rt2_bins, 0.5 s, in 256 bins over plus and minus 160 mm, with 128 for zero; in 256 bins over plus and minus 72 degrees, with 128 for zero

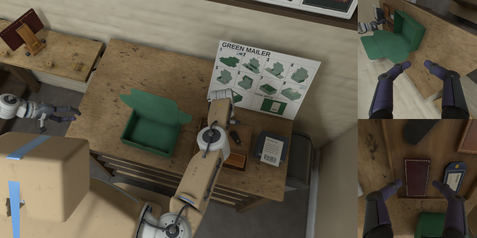R 503 -322 898, -1 6 -100, -100 -5 1, 66, tips 0 -42 146, 0 41 147. L 340 226 1061, 35 -66 -67, -31 59 -74, 28, tips 0 23 146, 0 -22 147. Base. Camera 21 -300 2073, 38 11 -92, 28 -96 0

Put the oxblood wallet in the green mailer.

0 128 129 118 128 128 128 120 128 128 128 128 128 128 128 128 128 128 128 128 198 128 128 128 128 128 128 128 128 128
